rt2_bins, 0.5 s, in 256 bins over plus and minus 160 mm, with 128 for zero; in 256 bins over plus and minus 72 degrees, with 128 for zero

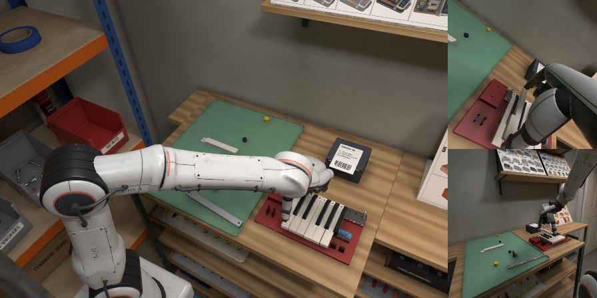R 500 -299 988, 2 1 -100, 100 -7 2, 94, tips 21 -12 176, 22 143 177, 9 64 89, -15 61 79, -31 60 72. Base. Camera -86 -450 1801, 58 38 -71, 47 -88 -9

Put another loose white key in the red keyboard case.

0 117 38 120 128 128 128 108 129 128 127 128 128 128 128 128 128 128 128 128 128 128 128 128 128 128
